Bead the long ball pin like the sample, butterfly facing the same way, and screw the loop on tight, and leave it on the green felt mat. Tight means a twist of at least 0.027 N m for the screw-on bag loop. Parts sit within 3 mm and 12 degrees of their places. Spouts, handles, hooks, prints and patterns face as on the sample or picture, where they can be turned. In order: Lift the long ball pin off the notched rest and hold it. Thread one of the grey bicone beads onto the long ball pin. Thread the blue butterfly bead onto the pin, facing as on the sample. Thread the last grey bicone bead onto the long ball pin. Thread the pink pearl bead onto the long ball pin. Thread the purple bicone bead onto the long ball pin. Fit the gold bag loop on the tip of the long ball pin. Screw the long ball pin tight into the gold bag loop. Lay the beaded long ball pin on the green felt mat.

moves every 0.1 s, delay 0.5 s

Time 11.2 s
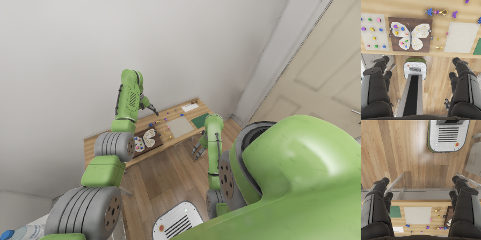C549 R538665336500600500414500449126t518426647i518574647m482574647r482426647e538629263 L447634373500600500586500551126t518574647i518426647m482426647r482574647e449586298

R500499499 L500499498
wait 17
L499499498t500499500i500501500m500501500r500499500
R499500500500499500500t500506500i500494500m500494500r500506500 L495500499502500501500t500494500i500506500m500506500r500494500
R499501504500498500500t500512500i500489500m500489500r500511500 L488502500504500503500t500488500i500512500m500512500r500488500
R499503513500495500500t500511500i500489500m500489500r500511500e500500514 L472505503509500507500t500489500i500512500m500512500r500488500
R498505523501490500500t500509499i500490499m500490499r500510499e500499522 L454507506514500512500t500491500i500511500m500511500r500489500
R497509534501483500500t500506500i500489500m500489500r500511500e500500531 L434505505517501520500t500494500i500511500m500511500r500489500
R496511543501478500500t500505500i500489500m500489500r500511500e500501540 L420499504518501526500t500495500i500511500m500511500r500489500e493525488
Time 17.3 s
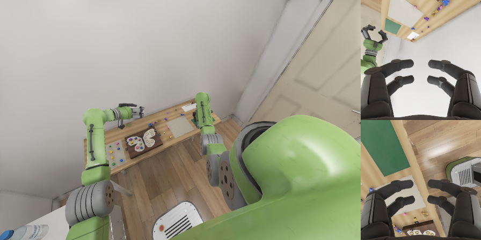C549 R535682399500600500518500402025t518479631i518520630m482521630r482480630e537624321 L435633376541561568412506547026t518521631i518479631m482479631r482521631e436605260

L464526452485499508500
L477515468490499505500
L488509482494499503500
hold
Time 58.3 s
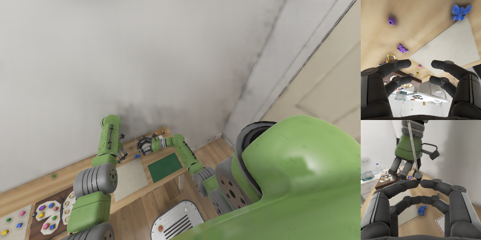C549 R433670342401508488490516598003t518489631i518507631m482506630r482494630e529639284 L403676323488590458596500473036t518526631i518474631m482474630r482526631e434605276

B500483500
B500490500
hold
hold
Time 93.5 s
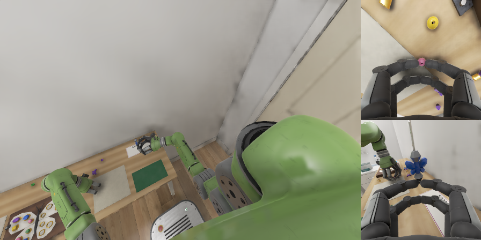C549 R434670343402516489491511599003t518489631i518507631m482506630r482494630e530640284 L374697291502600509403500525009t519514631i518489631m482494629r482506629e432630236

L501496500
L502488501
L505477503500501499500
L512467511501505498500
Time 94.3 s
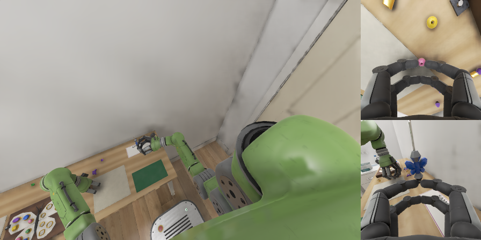C549 R434670343402516489491511599003t518489631i518507631m482506630r482494630e530640284 L375693292503600509403500526009t518513631i518488631m482494630r482506630e432628236

L538457537503524493500
L538457536504526493500
L538457535505526493500
Rt500508495i499485489 L538457535505525493500t501492495i499515491
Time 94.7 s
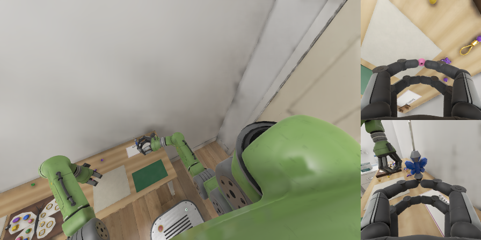C549 R434670343402516489491511599003t518489631i518507631m482506630r482494630e530640284 L386676303508599510410503544009t518513631i518488631m482494630r482506630e433622240

L538458535506525494500
Re500494501 L538458536507524494500
L540459535507522494500
L543463534507519494500
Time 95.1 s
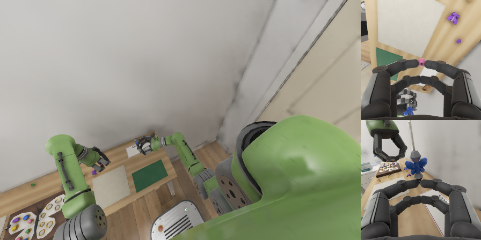C549 R434670343402516489491511599003t518489631i518507631m482506630r482494630e530640284 L401659318520597510432507573009t518513631i518488631m482494630r482506630e432613249

L546471530506516495500
L544482524504511497500i499515491
L539494515i499515491
L529501508501501499500i499515491
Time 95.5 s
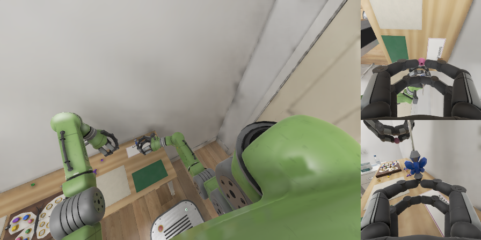C549 R434670343402516489491511599003t518488631i518507631m482506630r482494630e530640284 L417642333531595509460504592009t519513631i518488631m482494630r482506630e432601260

L517502503i499515491
L507501500i499515491
Li499515491
Li499515491
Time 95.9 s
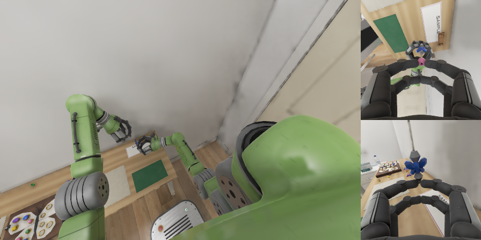C549 R434670343402516489491511599003t518488631i518507631m482506630r482494630e530640283 L435634343536593509476500597009t519513631i518488631m482494630r482506630e436596267

L500499499i499515491
Li499515491
Li499515491
Li499515491
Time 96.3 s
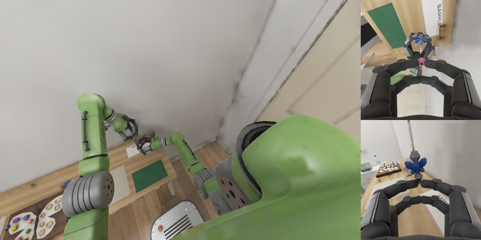C549 R434670343402516489491511599003t518488631i518507631m482506630r482494630e530640284 L439635344537593509476500597009t519513631i518488631m482494630r482506630e438597267

Li499515491
Li499515491
Li499515490
Li499515490
Li499515491
Li499515491
Li499515491
Li499515491
Li499515491
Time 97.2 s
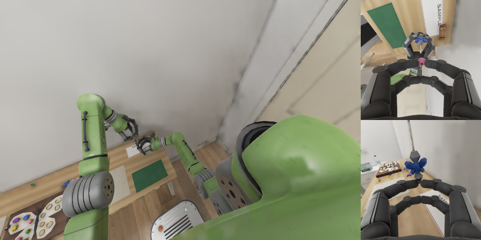C549 R434670343402516489491511599003t518488631i518507631m482506630r482494630e530640284 L439635344537592509476500597009t519513631i518489631m482494630r482506630e438597267

Li499515491
L500499498i499515491
Li499515491
Lt500492496i499515491
Li499515491
Li499515490
L500500499t500491495i499515490
L500502498i499515491
L500504498i499515491
L500506498i499515491
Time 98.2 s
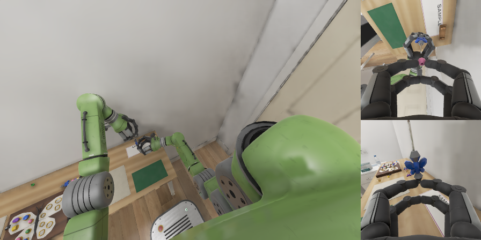C549 R434670343402516489491511599003t518488631i518507631m482506630r482494630e530640284 L439635344537592509476500597009t519514631i518489631m482494630r482506630e438597267

L499505498i499515490
L499506498i499515490
L500506498i499515490
L500505498i499515491
